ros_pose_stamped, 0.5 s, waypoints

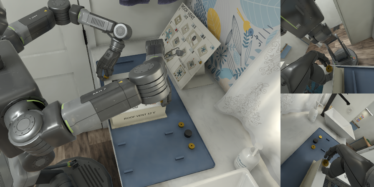R 502 -202 112, 0 0 -100, -38 -92 1, 28, tips 15 25 125, 24 68 125, 6 68 126, -10 43 57, -22 41 52. L 387 72 113, 0 0 -100, 98 18 -1, 29, tips 14 -25 124, 24 -70 125, 6 -69 126, -10 -41 60, -22 -40 54. Base. Camera 38 -630 822, 42 53 -74, 80 -61 2
right_pose: {position: {x: 0.5021, y: -0.2022, z: 0.1124}, orientation: {x: 0.981, y: -0.194, z: 0.000, w: 0.003}}
right_gripper: {position: 0.0283}
right_thumb: {thumb_x: 0.0150, thumb_y: 0.0249, thumb_z: 0.1245}
right_index: {index_x: 0.0241, index_y: 0.0679, index_z: 0.1252}
right_middle: {middle_x: 0.0060, middle_y: 0.0684, middle_z: 0.1257}
right_ring: {ring_x: -0.0097, ring_y: 0.0426, ring_z: 0.0567}
right_little: {little_x: -0.0220, little_y: 0.0412, little_z: 0.0517}
left_pose: {position: {x: 0.3868, y: 0.0717, z: 0.1125}, orientation: {x: -0.640, y: -0.769, z: 0.003, w: 0.001}}
left_gripper: {position: 0.0293}
left_thumb: {thumb_x: 0.0140, thumb_y: -0.0251, thumb_z: 0.1242}
left_index: {index_x: 0.0239, index_y: -0.0695, index_z: 0.1250}
left_middle: {middle_x: 0.0057, middle_y: -0.0693, middle_z: 0.1256}
left_ring: {ring_x: -0.0100, ring_y: -0.0409, ring_z: 0.0597}
left_little: {little_x: -0.0220, little_y: -0.0403, little_z: 0.0536}
base: {forward: 0.0000, left: 0.0000, turn_left: 0.000}

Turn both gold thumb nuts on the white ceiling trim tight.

right_pose: {position: {x: 0.5019, y: -0.2017, z: 0.1178}, orientation: {x: 0.999, y: 0.044, z: -0.002, w: 0.002}}
right_gripper: {position: 0.0293}
right_thumb: {thumb_x: 0.0152, thumb_y: 0.0245, thumb_z: 0.1245}
right_index: {index_x: 0.0241, index_y: 0.0688, index_z: 0.1252}
right_middle: {middle_x: 0.0060, middle_y: 0.0694, middle_z: 0.1256}
right_ring: {ring_x: -0.0096, ring_y: 0.0406, ring_z: 0.0648}
right_little: {little_x: -0.0214, little_y: 0.0393, little_z: 0.0589}
left_pose: {position: {x: 0.3872, y: 0.0725, z: 0.1170}, orientation: {x: -0.440, y: -0.898, z: -0.001, w: 0.002}}
left_gripper: {position: 0.0300}
left_thumb: {thumb_x: 0.0142, thumb_y: -0.0247, thumb_z: 0.1242}
left_index: {index_x: 0.0239, index_y: -0.0688, index_z: 0.1249}
left_middle: {middle_x: 0.0057, middle_y: -0.0696, middle_z: 0.1256}
left_ring: {ring_x: -0.0100, ring_y: -0.0403, ring_z: 0.0655}
left_little: {little_x: -0.0214, little_y: -0.0395, little_z: 0.0586}
base: {forward: -0.0001, left: 0.0002, turn_left: 0.000}
